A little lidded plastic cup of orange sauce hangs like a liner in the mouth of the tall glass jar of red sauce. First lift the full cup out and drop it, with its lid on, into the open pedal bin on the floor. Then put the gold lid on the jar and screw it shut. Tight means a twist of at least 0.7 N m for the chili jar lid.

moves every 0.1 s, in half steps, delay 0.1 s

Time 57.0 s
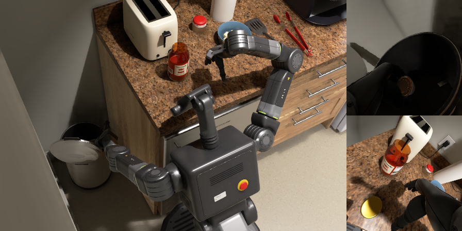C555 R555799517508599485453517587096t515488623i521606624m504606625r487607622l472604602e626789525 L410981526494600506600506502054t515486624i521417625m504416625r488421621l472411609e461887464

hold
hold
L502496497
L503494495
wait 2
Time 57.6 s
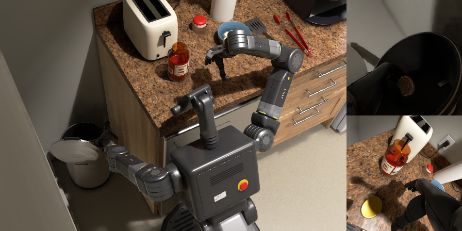C555 R555799517508599485453517587096t515488623i521606624m504606625r487607622l472604602e626789525 L410981526494600506600506502054t515486624i521417625m504416625r488421621l472411609e459886463

hold
Lt500496500m501502500
L501494498t500499500i500501500m500501500
Lt500501500i500499500m500499500r500499500
Lt500501500i500498500m500498500r500498500l500498500
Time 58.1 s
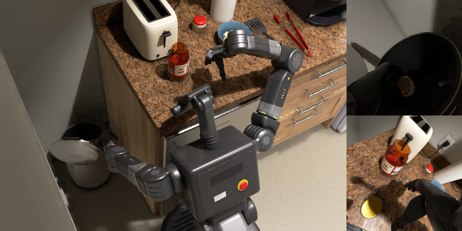C555 R555799517508599485453517587096t515488623i521606624m504606625r487607622l472604602e626789525 L410981526494600506600506502056t515487624i521416625m504416625r488421621l472411609e459886463

Lt500501500i500498500m500497500r500497500l500498499
L502492497t500502500i500497500m500497500r500497500l500497499
L501476498t500507500i500495500m500495500r500493500l500495498
L500456500t500511500i500491500m500492500r500488500l499491496
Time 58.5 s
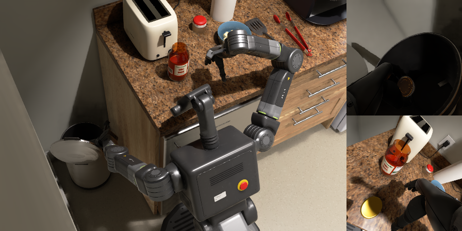C555 R555799517508599485453517587096t515488623i521606624m504606625r487607622l472604602e626789525 L410980526494600506600506502063t515490624i521413626m504412625r488416621l472409609e457885463

L498432499i500494500m500494500l500494498
L500416500t500506500m500498500l500497499
L499400502
L501394503
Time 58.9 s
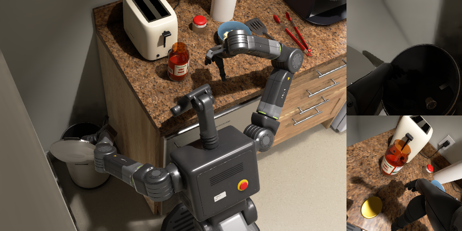C555 R555799517508599485453517587096t515488623i521606624m504606625r487607622l472604602e626789525 L410964526493600506600507502078t515500624i521407626m504407625r488406621l472404607e444874457

L499388502
L501386503
L503386502
L507386504
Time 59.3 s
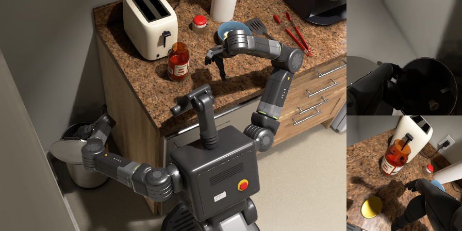C555 R555799517508599485453517587096t515488623i521606624m504606625r487607622l472604602e626789525 L410942527493600507600507502078t515500624i521407626m504407625r488406621l472405607e435862452

L508388502
L507386504
L506386501
L508394502
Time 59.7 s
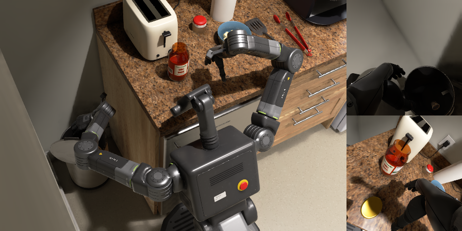C555 R555799517508599485453517587096t515488623i521606624m504606625r487607622l472604602e626789525 L411919528493600507600506502078t515500624i521407626m504407625r488406621l472405607e430851449

L504432500
L502472501
L501496498
hold
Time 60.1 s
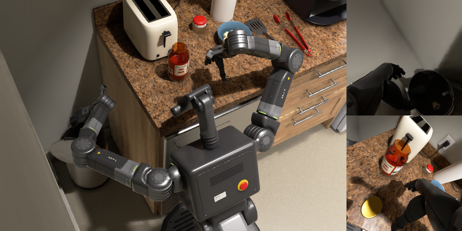C555 R555799517508599485453517587096t515488623i521606624m504606625r487607622l472604602e626789525 L412911528494600506600506502078t515500624i521407626m504407625r488406621l472405607e429847448

hold
hold
hold
L499498502
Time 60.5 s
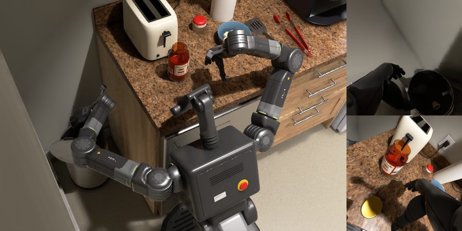C555 R555799516508599485453517587096t515488623i521606624m504606625r487607622l472604602e626789525 L412911528494600506600506502078t515500624i521407626m504407625r488406621l472405607e429847448

hold
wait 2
L501496498
R503490495e500494500 L501486498e505490503
R504476493502500501500e502482497 L501472498e511478502
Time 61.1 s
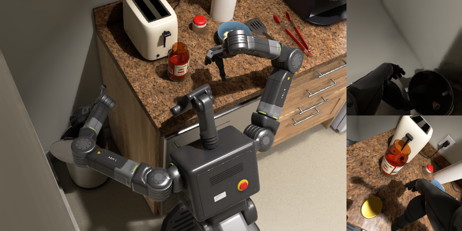C555 R555799517508599485453517587096t515488623i521606624m504606625r487607622l472604602e626788524 L412911528494600506600506502078t515500624i521407626m504407625r488406621l472405607e430846448

R505462491e503468495 L500454500502500501500e516462500
R505454491502500501500e500460496 L501448498502500501500e523454500
R503446495e498454496 L501442498502500501500e525446501
R502442497e496454495 L501440498e527444502
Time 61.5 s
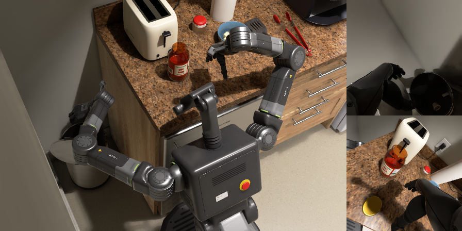C555 R556790515507599486453516587096t515488623i521606624m504606625r487607622l472604602e626780523 L412901528493600507600507502078t515500624i521407626m504407625r488406621l472405607e433836447

R501444498e496456495 L503444499e527446502
R500450500e499458495 L501450498e529450503
R501456498e500460496 L501456498e529450503
R501456498502500501500e500460496 L501454498e529450503
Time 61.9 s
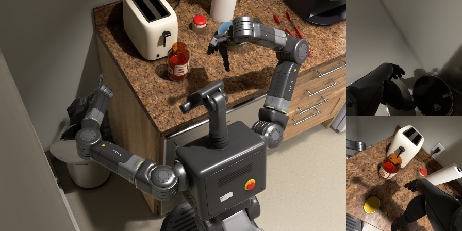C555 R556779515507599486453516587096t515488623i521606624m504606625r487607622l472604602e626771521 L412890528493599507600507502078t515500624i521407626m504407625r488406621l472405607e438825447

R501456498e500462496 L503456499e529454505
R500456500e499462495 L501456498e529454505
R500460500e500464493 L501460498e529458505
R500458500e500462493 L500456500e529458505
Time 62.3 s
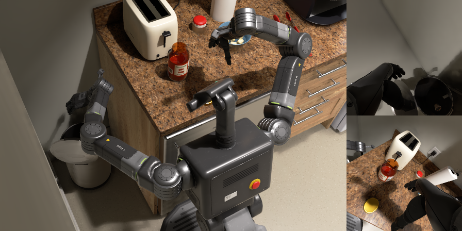C555 R556771515507599487453515587096t515488623i521606624m504606625r487607622l472604602e626762520 L412881528493599507600507502078t515500624i521407626m504407625r488406621l472405607e444815448

R501458498500500500500e500464493 L501460498e531460506
R500454500e497462494 L501456498e531456506
R500458500e500464493 L501460498e533458507
R502460501e500464493 L501460498e533460507
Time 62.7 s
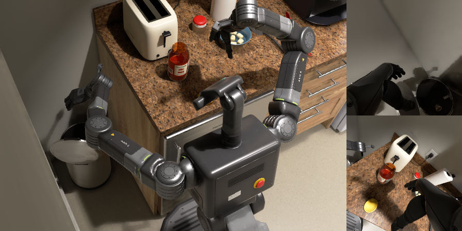C555 R555762515507599486453515587096t515488623i521606624m504606625r487607622l472604602e626755518 L412873528493600507600507502078t515500624i521407626m504407625r488406621l472405607e450806448

R502460501e500464493 L501460498e534462508
R499456502498500499500e498462492 L501458498498500499500e536460509
R497460501e497462494 L501460498e535464511
R499466502e499468495 L502466497e535468511
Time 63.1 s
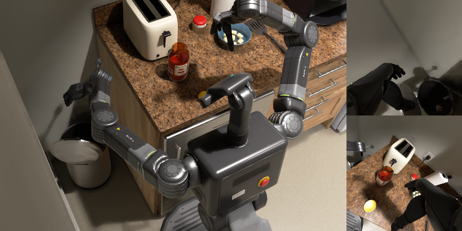C555 R555754516508599485453516587096t515488623i521606624m504606625r487607622l472604602e626747516 L412865528494600507600506502078t515500624i521407626m504407625r488406621l472405607e456798450

R499472502e502470497 L504474498e541474512
R500480500500500500500e504478498 L501482498e540482514
R500494500 L501496498e525496512
R500500500
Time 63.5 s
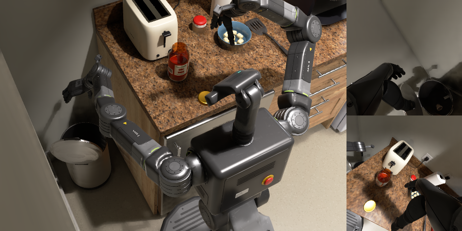C555 R555749516508599485453517587096t515488623i521606624m504606625r487607622l472604602e626742516 L412861528494600507600506502078t515500624i521407626m504407625r488406621l472405607e463794452

hold
L501492498500500500500
hold
Lt500501500i500499500m500499500r500499500
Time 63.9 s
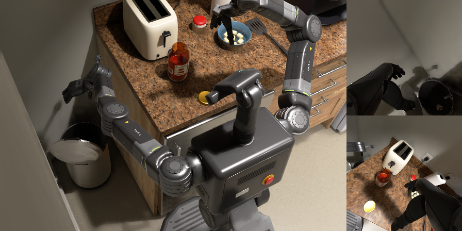C555 R555750517508599485453517587096t515488623i521606624m504606625r487607622l472604602e626743516 L412862528494600506600506502078t515500624i521407626m504407625r488406621l472405607e462794452

R499516490502494501500t500506501i500494501m500494500r500494500l500496502e512504500 L499474497505502499500t500506500i500494500m500493500r500493500l500495498
R495546481502482504500t500511501i500489501m500488500r500488500l500491504e533512499 L499442497513504498500t500511499i500492500m500488500r500488500l500492496
R492572470504472505500t500507502i500496501m500496500r500494500l500495502e548518498 L499410495519508495500t500510499i500493500m500489500
R489586463506468506500t500518502i500491501m500494500r500494500l500496502e544534505 L501392491523510492500t500506499i500494499r500494500l499494497
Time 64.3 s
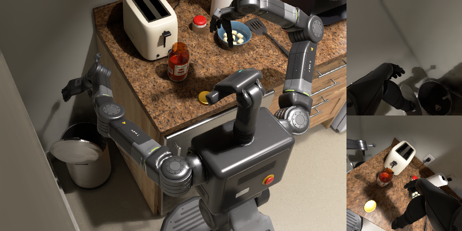C555 R554756515508599487446515583086t515496624i521597626m504598625r488598622l472598605e632744516 L412855529495599512600505501095t515508624i521399626m504398625r487397622l473399604e454788445

R488592461507466508500t500503500i500497500e536546509 L503384490526510492500
R487596462507466508500t500508500i500495500e530554513 L509386492526510492500m500499500
R489596463507464508500t501518499i500490500m500493500e525558512 L518386492527510493500
R489596463505464507500t500498500i500500499m500499500e516568516 L527390490526510492500
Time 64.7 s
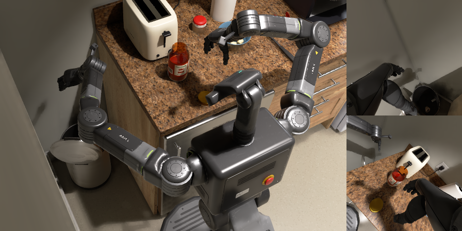C555 R551776507505600494427508568073t515505626i521592626m504594625r488595622l472596606e638754518 L413832528501596529600501494096t515512623i521395624m504394625r487393622l472395602e443777431

R491592464505466507500t500490499i500504499m500501500l501499500e515562511 L538394487526510492500
R490588466506468506500e516556509 L547398486526510492500
R492578470506472506500l500501500 L561410482525510493500
R493568475504478505500t500498499l500501500 L571416481525510493500
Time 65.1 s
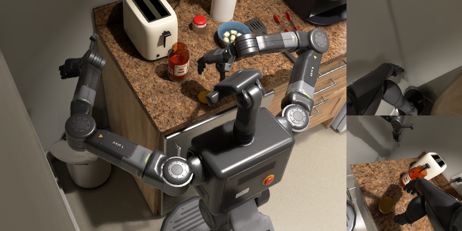C555 R549795501502600498413503549078t515500625i521594625m504594625r488595622l473595607e640766520 L421812526508589546599497487096t515512623i521395624m504394625r487393622l472395602e438771420

R497558482502486504500 L584428479526512492500
R499546490 L592440477526512492500
R499530495 L599452477526510492500
R501512498 L602464476526510492500
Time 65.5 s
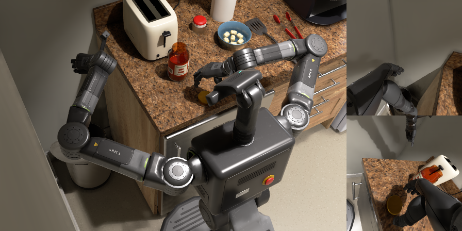C555 R548806498500600500409500541080t515499624i521594625m504594625r488595622l473596607e641772520 L439798522516578560598496479096t515512623i521395624m504394625r487393622l472395602e436769411

R501502498 L605476475526510492500
L607482475526510492500
L610488474526512492500
L610492474526512492500e501508503
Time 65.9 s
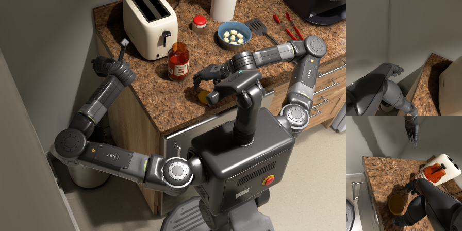C555 R548807498500600500409500541080t515499624i521594625m504594625r488595622l473596607e641772520 L461792518524565572596495472096t515512623i521395624m504394625r487393622l472395602e435772408

L609492476525510493500
L610492474525510493500
L609492476526510492500
L606494476526512492500
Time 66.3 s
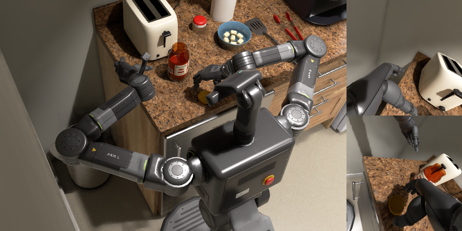C555 R548807498500600500409500542080t515499624i521594625m504594625r488595622l473596607e641772520 L483791513532550580593497464096t515512623i521395624m504394625r487393622l472395602e436774413

L598494478525510493500
L588494480522510494500
L575494483517508494500
L564494486514506496500e520472544
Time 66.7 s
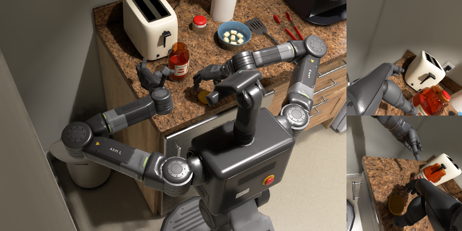C555 R548807498500600500409500542080t515499624i521594625m504594625r488595622l473596607e641772520 L502789510540535585591499458096t515512623i521395624m504394625r487393622l472395602e439779423

L541496489510504499500e518440529
L520496493e509454512
hold
hold
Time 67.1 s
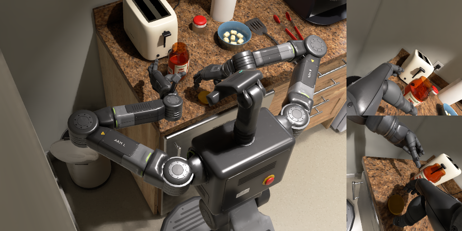C555 R548807498500600500409500542080t515499624i521594625m504594625r488595622l473596607e641772520 L510788508542530586590500456096t515512623i521395624m504394625r487393622l472395602e442771427

hold
hold
hold
R502496497
hold
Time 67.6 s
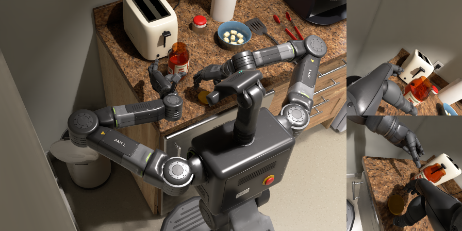C555 R548807498500600500409500542080t515499624i521594625m504594625r488595622l473596607e641772520 L510789508542530586590500456096t515512623i521395624m504394625r487393622l472395602e442771427

hold
hold
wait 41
R500514500500498500500
R501534503
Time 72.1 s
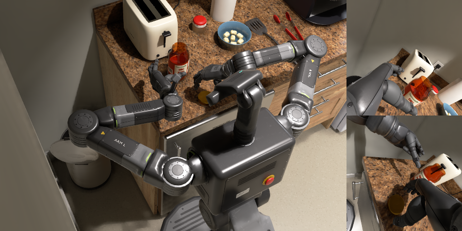C555 R548807498500600500409500541080t515499624i521594625m504594625r488595622l473596607e641773520 L510789508542530586590500456096t515512623i521395624m504394625r487393622l472395602e442771427

R501544503
R501540503
R500530500
R499520497
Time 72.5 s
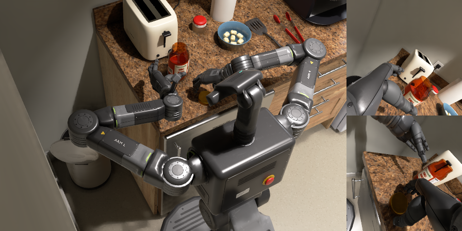C555 R548815499500600500409500541080t515499624i521594625m504594625r488595622l473596607e642777520 L510789508542530585590500456096t515512623i521395624m504394625r487393622l472395602e441771427

R500510496
hold
R501500498
hold
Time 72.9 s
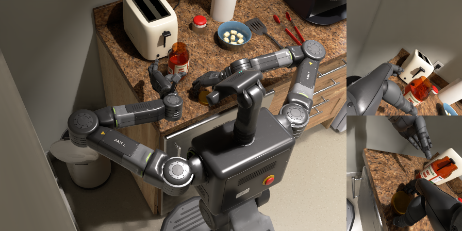C555 R548818499500600500409500541080t515499624i521594625m504594625r488595622l473596607e642778520 L510789508542530586590500456096t515512623i521395624m504394625r487393622l472395602e442771427

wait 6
Rt500502500i500498500m500499500r500499500l500501500
R501500498t500506500i500494500m500495500r500495500l500498501
Ri500494500l500497501
Rt500506500i500494500m500495500r500495500l500496502
Rt500505500i500494500m500495500r500495500l500497501
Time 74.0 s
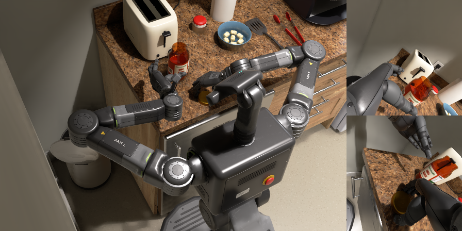C555 R548818499500600500409500541068t515505624i521588625m504589625r488590622l473593608e643779520 L510789508542530586590500456096t515512623i521395624m504394625r487393622l472395602e441771427

R499494497t500505500i500494500m500495500r500495500l500493501
R499472497t500501500i500499500m500495500r500495500l500492501
R501444498501500503500m500495500r500495500l500493500
R501416498i500499500m500500499r500495500l500495500e499452497
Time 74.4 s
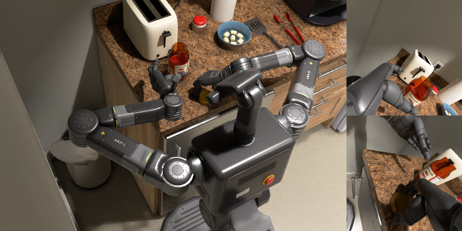C555 R548813499499600500409499541063t515506624i521585625m504584625r488583622l473584609e642776520 L510789508542530586590500456096t515512623i521395624m504394625r487393622l472395602e441771427

R501400498501500503500t500515499i500492500m500498499r500496500
R498386499t501530496i500485499m500494499
R494382503501500503500t502538493i499480498m500490499
R481388517t503536493i499479498m500489499
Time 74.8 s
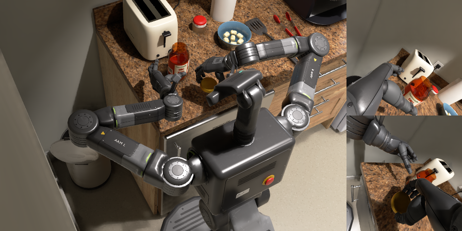C555 R547791499498600501409497541059t515511624i522585625m504585625r488579622l473581609e641765519 L510788508542530586590500456096t515512623i521395624m504394625r487393622l472395602e441771427

R468398535501500503500t503536492i499477497m501486498r500498500l500498500
R449418556502500504500i499476497e450466506
R435442571r500498500e448478509
R428466576e440488511
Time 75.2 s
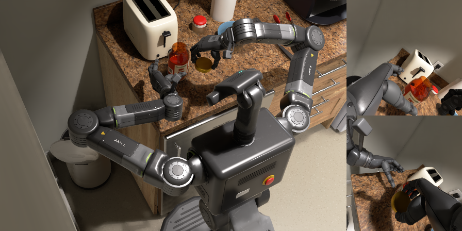C555 R538775510496600501409496541059t515511624i522585625m504585625r488578622l473579609e632758521 L510789508542530586590500456096t515512623i521395624m504394625r487393622l472395602e442771427

R428480576502500504500e438496510
R437488568e447502511
R447492559e454502508
R457492547e463498504
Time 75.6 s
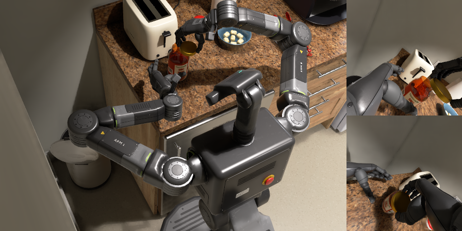C555 R524772524495600502409494540059t515511624i522585625m504585625r488578622l473579609e620758522 L509789508542530586590500456096t515512623i521395624m504394625r487393622l472395602e442771427

R468494535
R482494519502500504500
hold
L501498498
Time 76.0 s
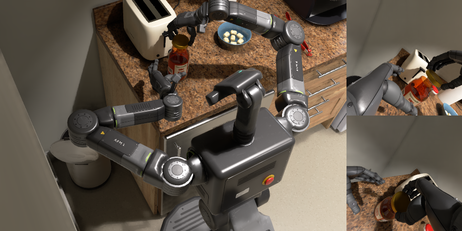C555 R520771529493600502409493540059t515511624i522585625m504585625r488578622l473579609e616758523 L509789508542530586590500456096t515512623i521395624m504394625r487393622l472395602e442771427

hold
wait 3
R501498498t504536492
hold
hold
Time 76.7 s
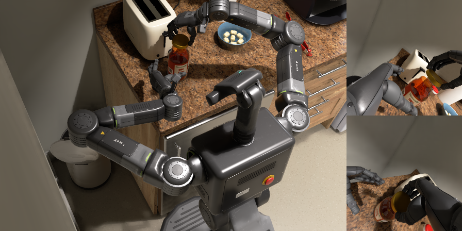C555 R520771529493600503409493540059t515511625i522585625m504585625r488578622l473579609e617758523 L509789508542530586590500456096t515512623i521395624m504394625r487393622l472395602e441771427

R501500498 L512506523501500498500e519452523
R501504498 L522516550e540418546
R503506499 L526520566e555416557
R504506498 L529522565e558442559
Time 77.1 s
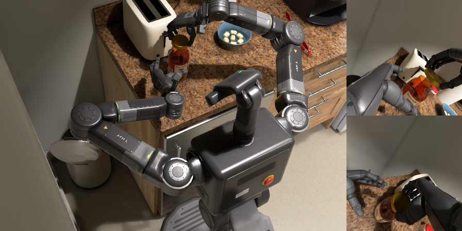C555 R520772529493600503409493540059t516511625i522585625m504585625r488578622l473579609e616759523 L512791515543529586590500455096t515512623i521395624m504394625r487393622l472395602e448760434

R502502497 L529516558e552466553
R500504496 L526514547e543488546
R500504496 L519512534
R499502497 L514508524
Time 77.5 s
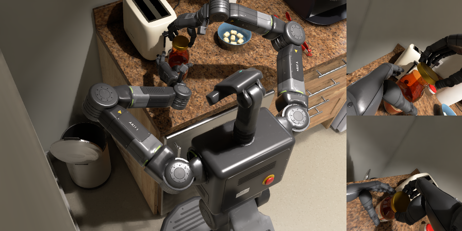C555 R520773529493600503409493540059t516511625i522585625m504585625r488578622l473579609e617759523 L518795527543529586590500456096t515512623i521395624m504394625r487393622l472395602e457755443

L507504511
hold
hold
hold
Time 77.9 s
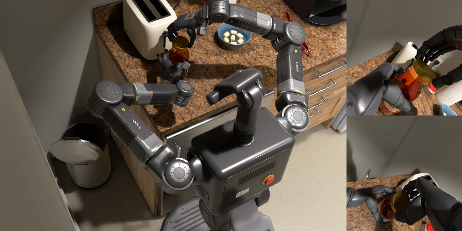C555 R520773529493600503409493540059t516511625i522585625m504585625r488578622l473579609e617759523 L519796529543529586590500456096t515512623i521395624m504394625r487393622l472395602e458756445

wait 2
Lt500497501i500503501r500501500
R499502497 Lt500491501i500507501m500505500r500505500l500503502
R500508496 Lr500505500
R500512496 Li500505500m500505500r500505500l501504502
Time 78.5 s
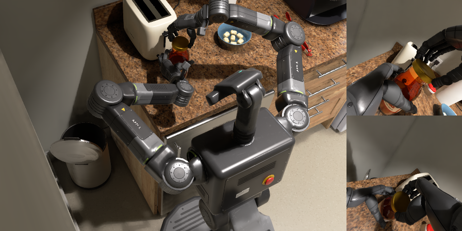C555 R520774529493600503409493540059t516511625i522585625m504585625r488578622l473579609e617759523 L519796529543529586590500456090t515504624i521401626m504398625r488398622l472398603e458756445

R501510498 Lt500495500i500504500m500505500r500505500l501504502
R501508498 Lt500494500i500505500m500505500r500505500
R501506498 Lt500494500i500505500m500505500r500505500l500501501
Rt502536492 Lt500499500i500499500m500505500r500505500l500502501
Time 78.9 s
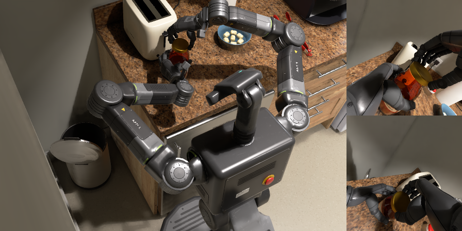C555 R520776529493600503409493540059t516511625i522585625m504585625r488578622l473579609e618761523 L519796529543529586590500456080t515500624i521405625m504403625r488403622l472401605e458756445

Lm500505500r500505500l500503501
Lm500501500r500505500l500504502
Lt500484501i499509501m500502500r500502500l500505502
L501498498t501469499i499516501m500506500r500503500
Lt502459495i499521500m500510500r500505500
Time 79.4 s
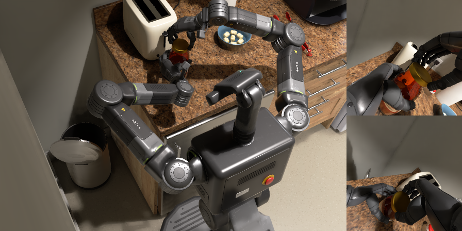C555 R520777529493600503409493540059t516511625i522585625m504585625r488578622l473579609e618761523 L519796529543529586590500456077t515498625i521406626m504405625r487406621l473409608e458756445

R499498497 Lr500506501
Lm500511499
hold
hold
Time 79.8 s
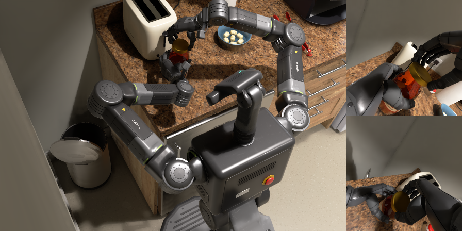C555 R520777529493600503409493540059t516511625i522585625m504585625r488578622l473579609e618761523 L519796529543529586590500456076t515497625i521406626m504406625r487406622l473409609e458756445

hold
R499500497
R499504497
R499506497
R498508499
R498510499
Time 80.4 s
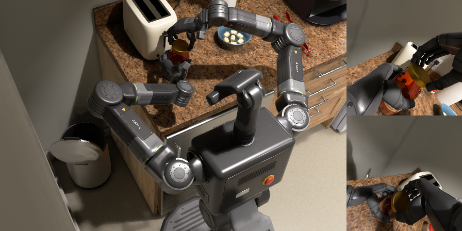C555 R520778529493600503409493540059t516511625i522585625m504585625r488578622l473579609e618761524 L519796529542529586590500456076t516497625i521406626m504406625r487406622l473409609e458756445

R501512498t501536492i498476496m502487498
R501496498
hold
R498496499
